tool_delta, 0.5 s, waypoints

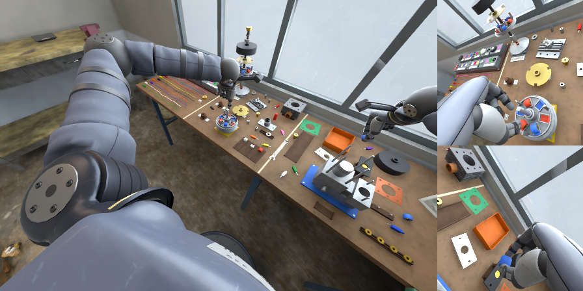R 532 390 350, 18 98 -10, 44 1 90, 5, tips 16 32 124, 16 59 126, 7 45 63, -10 42 56, -22 42 51. L 50 410 566, 0 100 0, -5 0 -100, 10, tips 15 -29 124, 16 -64 125, 6 -43 74, -10 -40 66, -21 -39 59. Base. Head 35 52. Camera 1384, 0 79 62, 100 0 0

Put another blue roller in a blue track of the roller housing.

R501500500500500500495t501512496i502487496m500500500r500500500l500500500 L499500500500500500499t500500500i500501500m500500500r500500500l500500500 B500500518
